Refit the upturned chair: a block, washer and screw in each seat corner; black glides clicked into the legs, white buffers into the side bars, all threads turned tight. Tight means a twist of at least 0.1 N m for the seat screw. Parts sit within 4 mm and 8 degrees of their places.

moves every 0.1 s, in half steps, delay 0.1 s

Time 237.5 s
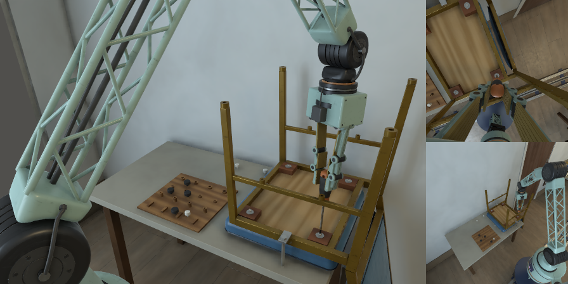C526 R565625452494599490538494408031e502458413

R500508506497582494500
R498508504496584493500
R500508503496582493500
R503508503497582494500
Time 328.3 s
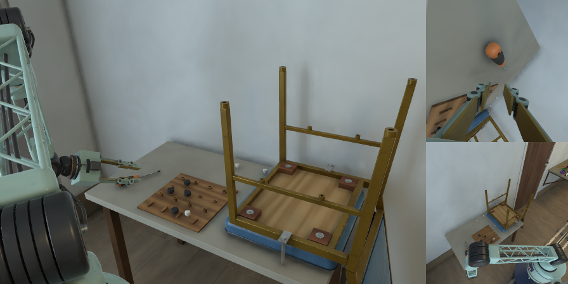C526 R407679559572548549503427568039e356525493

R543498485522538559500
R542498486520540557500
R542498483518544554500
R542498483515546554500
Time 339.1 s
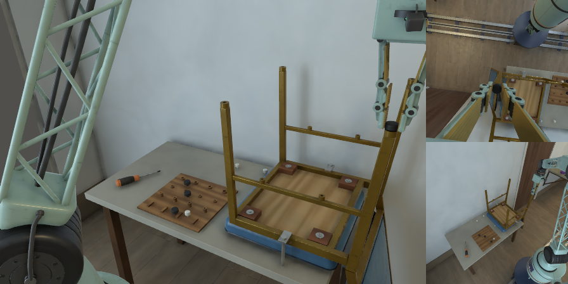C526 R588571423500600500417500555025e486441383

R500516500
R500520500
R500522500
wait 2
R500524500
R500526500
R500530500
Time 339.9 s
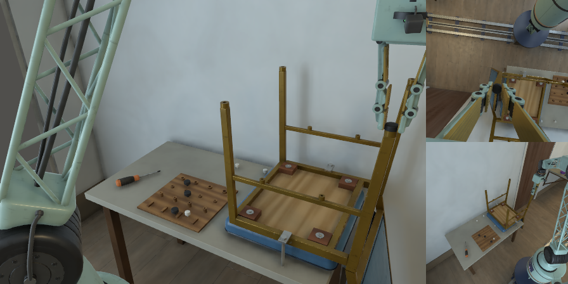C526 R588571422500600500417500555025e486441383

R500532500
hold
hold
R500516500
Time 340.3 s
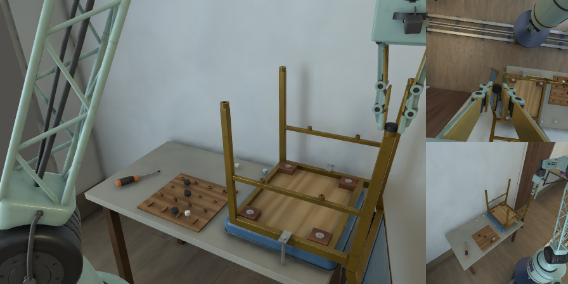C526 R588571423500600500417500555025e486441383

R500504500
R500500500
R500498500
hold
hold
R500498500500500500513
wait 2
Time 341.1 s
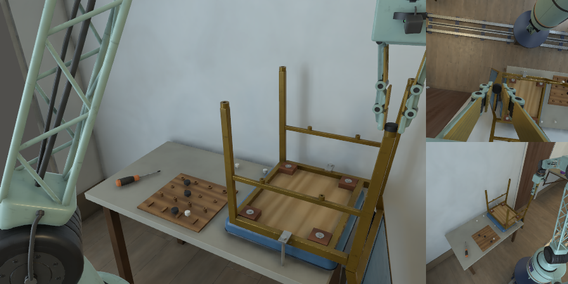C526 R588571423500600500417500555025e486441383

hold
hold
hold
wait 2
R500482500
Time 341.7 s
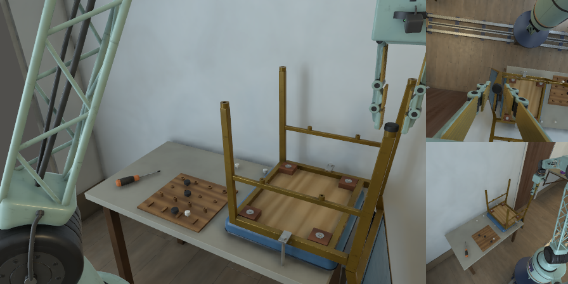C526 R588571423500600500417500555038e486441383

R497464503
R485462516500498500500
R473474539499494499500
R454492565499488499500
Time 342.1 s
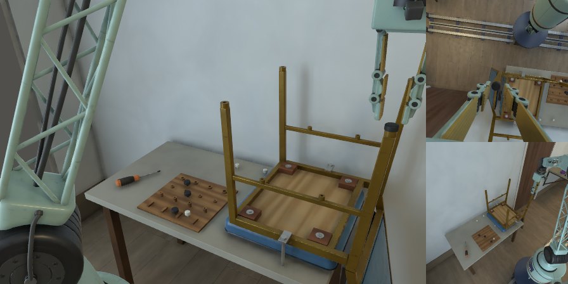C526 R586565424500600500416500555038e483440383

R434508585499484499500
R427518595500484497500
R424518597500482497500
R424516597500482497500
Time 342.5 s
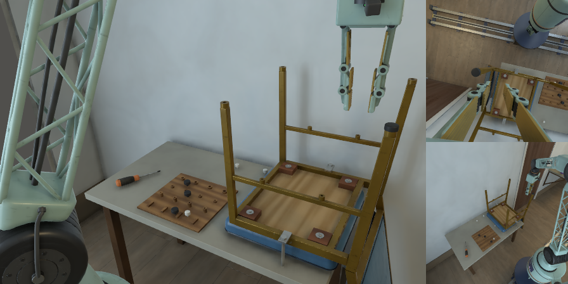C526 R574566441503600499411503546038e475438388

R425520599501482499500
R423526593501482499500
R419534589500480500500
R417544582500478500500
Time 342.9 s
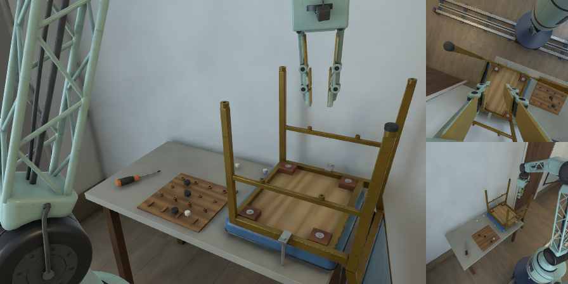C526 R557570462506600497406507533038e468437396

R416554574500478500500
R414562566500478500500
R414568560499476501500
R416572553499476501500
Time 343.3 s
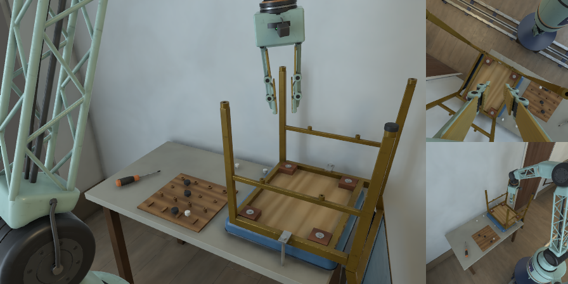C526 R539581479509600495402509517038e463438406

R416578550499476501500
R415580546499476501500
R416584542497478503500
R416586539497478503500
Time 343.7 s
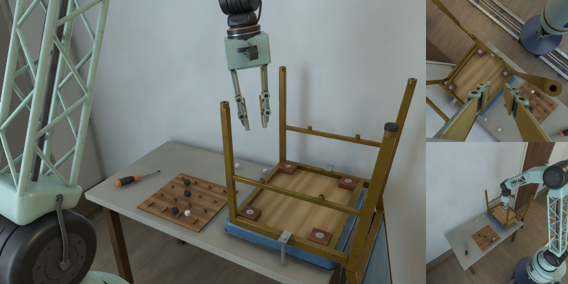C526 R520598490511599493401511498038e460442417

R416588536497476503500
R418588532496476501500
R420590531496476504500
R420592528496476504500
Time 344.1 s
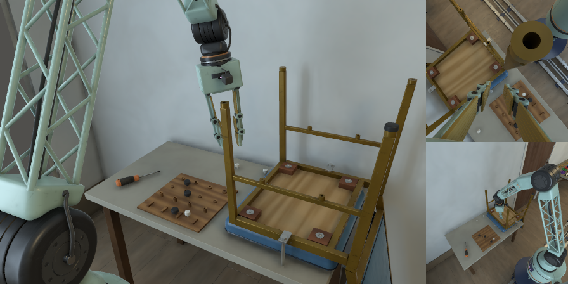C526 R502617498513599491403511480038e456448432

R421592527496478504500
R418592524496478504500
R420594522496478504500
R420594522494478503500
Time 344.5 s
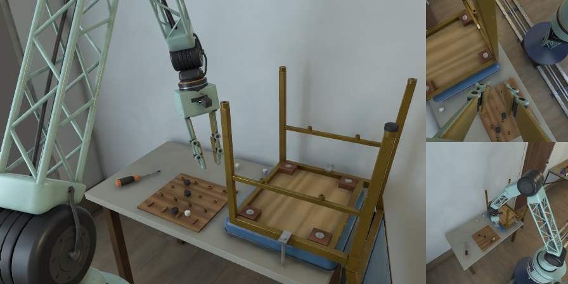C526 R484637504514598487407508463038e451457450

R421596521494476503500
R421596521494476505500
R423594520494478505500
R426592520496480504500
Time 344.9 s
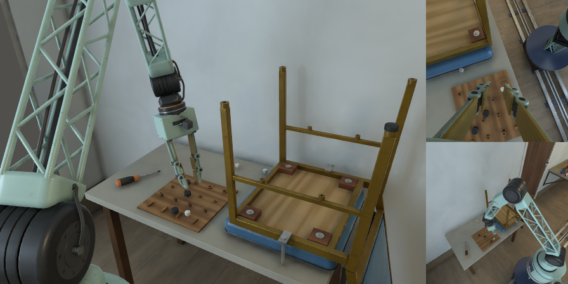C526 R467658508516597484415505447038e443470468

R430584518497480506500
R447562513497484506500
R467540509498490504500
R484520504
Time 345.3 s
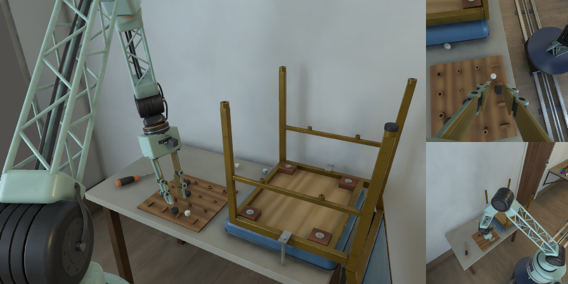C526 R453674512517597481423501436038e433484483

hold
hold
hold
R503514500
